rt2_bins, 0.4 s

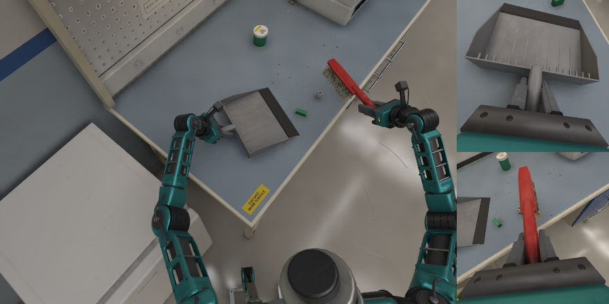R 653 -330 126, 69 26 -67, 35 -93 0, 26. L 654 148 31, 23 -60 -77, -93 -36 0, 26. Camera 159 175 973, 40 -3 -92, -9 -100 -1

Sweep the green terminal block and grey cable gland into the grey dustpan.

0 133 130 106 128 128 128 255 128 128 128 128 128 128 255
